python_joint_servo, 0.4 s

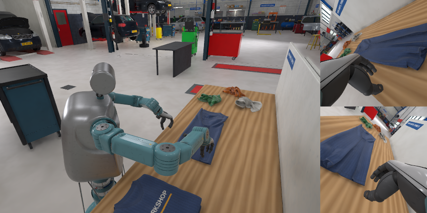R joints 102 54 -103 93 81 -43 17, 597 -259 916, 0 0 -100, 89 45 0, 40, tips 15 19 124, 21 74 125, 4 74 126. L joints 72 22 -69 116 33 -109 82, 486 67 918, -4 0 -100, -99 -16 4, 40, tips 15 -19 124, 21 -75 126, 4 -74 125. Torso joints 262. Base. Camera 104 -927 1623, 29 84 -45, 94 -34 -3
right.servo_j([1.784, 0.943, -1.797, 1.622, 1.407, -0.756, 0.303])
right.gripper.move(0.040)
right.move_thumb(0.015, 0.019, 0.124)
right.move_index(0.021, 0.074, 0.125)
right.move_middle(0.004, 0.074, 0.126)
left.servo_j([1.252, 0.382, -1.201, 2.019, 0.579, -1.897, 1.439])
left.gripper.move(0.040)
left.move_thumb(0.015, -0.019, 0.124)
left.move_index(0.021, -0.075, 0.126)
left.move_middle(0.004, -0.074, 0.125)
torso.move(0.262)
base.move(0.000, 0.000, 0.000)

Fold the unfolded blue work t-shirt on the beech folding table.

right.servo_j([1.713, 0.817, -1.761, 1.437, 1.584, -0.719, 0.001])
right.move_middle(0.004, 0.075, 0.125)
left.servo_j([1.359, 0.162, -1.370, 1.755, 0.587, -1.921, 1.717])
left.move_middle(0.004, -0.075, 0.125)
